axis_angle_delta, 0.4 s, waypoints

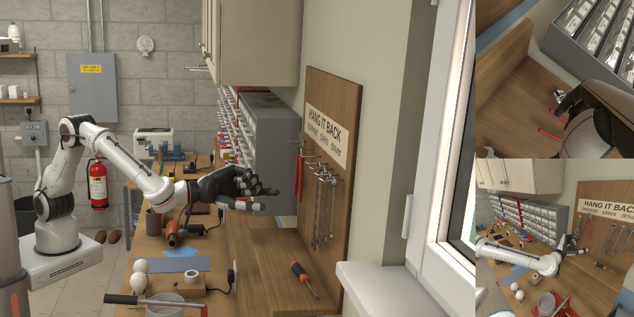R 259 -803 170, 27 -96 1, 96 27 3, 59, tips 21 12 177, 21 124 178, 9 62 105, -14 57 94, -30 55 84. Camera -762 -1529 651, 75 61 -28, 63 -77 2

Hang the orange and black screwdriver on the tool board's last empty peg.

position: -1.7 -2.7 -2.0; rotation: 0.41 -0.06 -0.91 16.7; gripper: 3.7; thumb: 0.0 1.5 0.0; index: 0.0 -1.8 0.0; middle: 0.0 0.0 0.0; ring: 0.0 0.0 0.0; little: 0.0 0.0 0.0
